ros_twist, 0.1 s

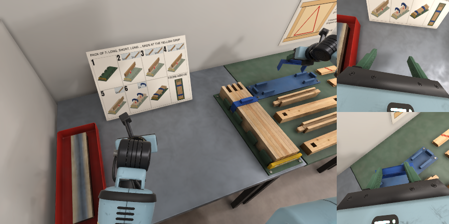R 746 -321 169, 67 -23 -70, -33 -95 0, 59. L 445 447 143, 67 -1 -75, -1 -100 0, 85. Base. Camera 96 413 699, 62 -12 -77, -17 -98 1

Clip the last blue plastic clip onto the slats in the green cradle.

right_twist: {linear: {x: -0.139, y: 0.114, z: 0.001}, angular: {x: 0.00, y: 0.00, z: 0.26}}
right_gripper: {position: 0.049}
left_twist: {linear: {x: 0.000, y: 0.000, z: 0.000}, angular: {x: 0.00, y: 0.00, z: 0.00}}
left_gripper: {position: 0.085}
cmd_vel: {linear: {x: 0.000, y: 0.000}, angular: {z: 0.00}}
